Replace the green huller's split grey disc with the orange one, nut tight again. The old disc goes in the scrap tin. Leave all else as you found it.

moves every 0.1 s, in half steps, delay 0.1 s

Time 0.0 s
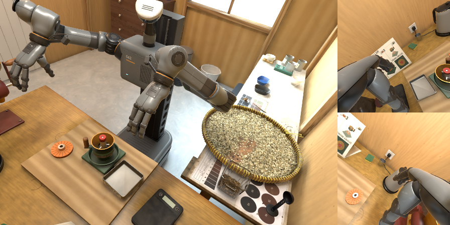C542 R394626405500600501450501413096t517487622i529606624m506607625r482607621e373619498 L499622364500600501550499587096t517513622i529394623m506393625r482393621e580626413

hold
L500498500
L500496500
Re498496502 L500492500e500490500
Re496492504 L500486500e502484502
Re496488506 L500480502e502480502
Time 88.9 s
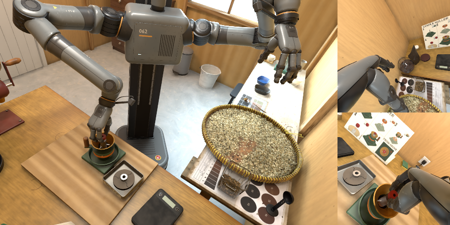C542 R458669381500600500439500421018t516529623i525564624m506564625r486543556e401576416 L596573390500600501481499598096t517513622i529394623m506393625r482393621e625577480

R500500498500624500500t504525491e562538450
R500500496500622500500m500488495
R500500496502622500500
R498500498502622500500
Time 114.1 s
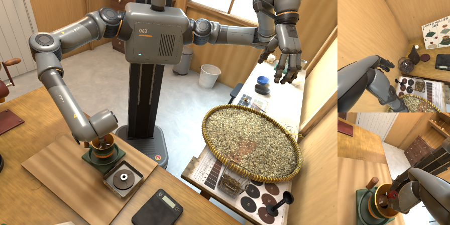C542 R457670381500600500485500599018t516530623i525564624m506566624r486543556e406596412 L596573390500600501481499598096t517513622i529394623m506393625r482393621e625577481

R500500502500502500500t504529489
hold
hold
R498500502500528500500
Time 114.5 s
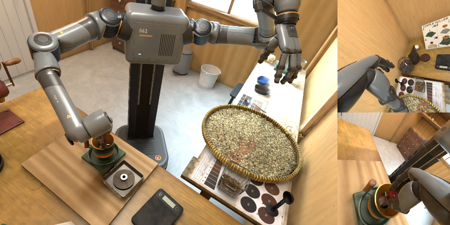C542 R457670381500600500488500599018t516530623i525564624m506566624r486543556e405596412 L596573390500600501480499598096t517513622i529394623m506393625r482393621e625577481

R496500502500560500500
R496500504500572500500t505528489
R496500504500574500500
R498500504500574500500
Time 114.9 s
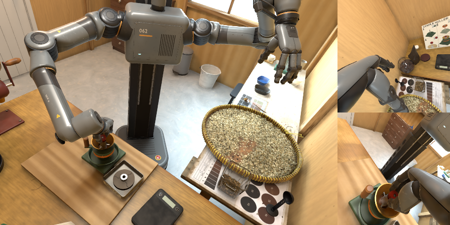C542 R457670381500600500529500596018t516530623i525563624m506566624r486543556e398596418 L596573390500600501480499598096t517513622i529394623m506393625r482393621e625577481

R498498504500574498500e455484541
R498498504500574498500
R500498504500574498500
R502498500500572500500i499490496m500483493
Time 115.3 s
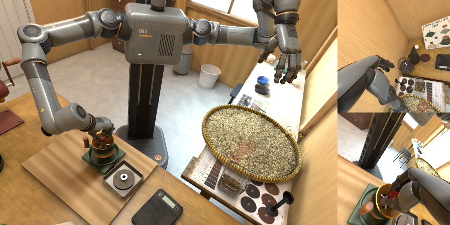C542 R456670382500600500575500567016t516531623i525561623m506567625r486543556e389593427 L596573390500600501481499598096t517513622i529394623m506393625r482393621e625577480

R504498500500568500500
R502498498498544498500
R502498494498518498500t506528488i499491497m500480492
hold
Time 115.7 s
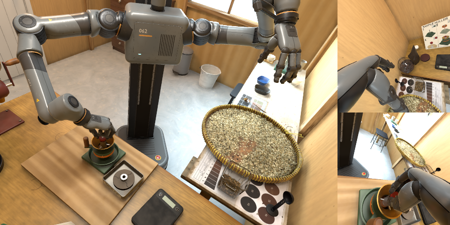C542 R456670384500600500594500533012t518534622i524557622m506568625r486543556e384590433 L596573391500600501481499598096t517513622i529394623m506393625r482393621e625577480

Rt503526489i500494498m500479491
Rt502519493i500496499m500484494
Rt500507498i500499499m500494498
Rt500499500i500501500m500501500
Rt500499500i500501500m500501500
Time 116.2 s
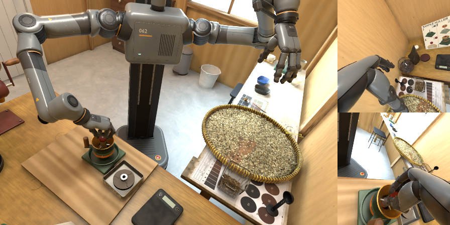C542 R456670383500600501595500533015t518532623i525558622m506569625r486543556e384590433 L596573391500600501481499598096t517513622i529394623m506393625r482393621e625577480

Rt500499500i500501500m500501500
Rt500499500i500502500m500502500
Rt500493500i501507501m500505500r500499502
Rt499489500i501513501m500507499r500499505
Ri501515501m500503499r500499505
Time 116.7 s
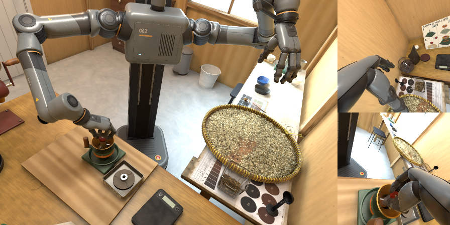C542 R456670383500600500595500532024t518527623i525563623m506574625r486543557e385590433 L596573391500600501480499598096t517513622i529394623m506393625r482393621e625577480

Rt499495501i501511501m500499500r500499505
R500496502500496500500t499497501i500505501m500499500r500499505
R498476502500488500500t500493501i500505501m500505500r500499504
R498452502498478500500t500494500r500499503 L498500500
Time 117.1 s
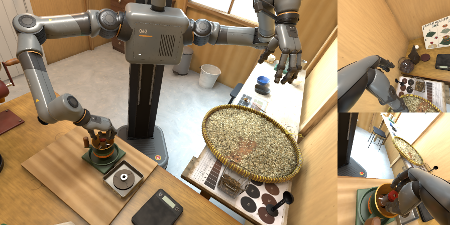C542 R457669382500600500594500534040t517519624i526576625m506575625r487541564e385590433 L597573390500600501480499598096t517513622i529394623m506393625r482393621e625577480

R498428508500466500500m500504500
R498410516500458500500
R497406528500456502500r500500501 L502500502
R495412540500460502500
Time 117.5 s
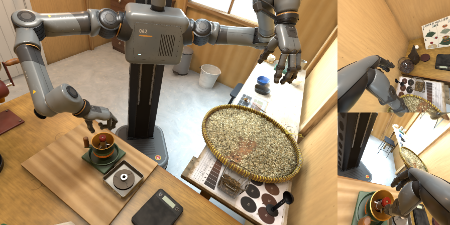C542 R456653385501600499582500557049t517514624i526579625m506580625r487540566e385584432 L596573390500600501480499598096t517513622i529394623m506393625r482393621e625577480

R495434540502468500500 L500498502
R495456532502478500500
R497478518
hold
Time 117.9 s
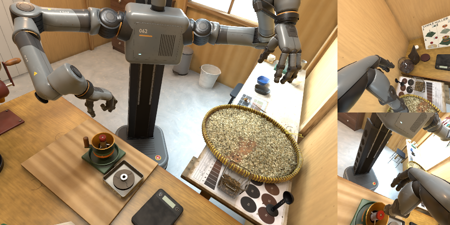C542 R455640392500600499569500573049t517514624i527579625m506580625r487540567e384580434 L596573391500600501481499598096t517513622i529394623m506393625r482393621e625577480

hold
hold
hold
hold
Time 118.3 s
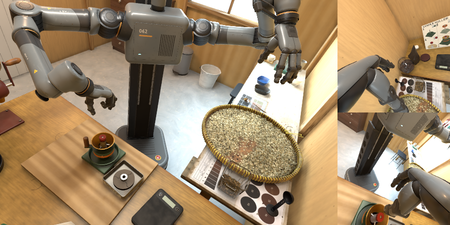C542 R455640392500600500569500573049t517514624i527579625m506580625r487540567e384580434 L596573390500600501481499598096t517513622i529394623m506393625r482393621e625577480

hold
hold
hold
hold
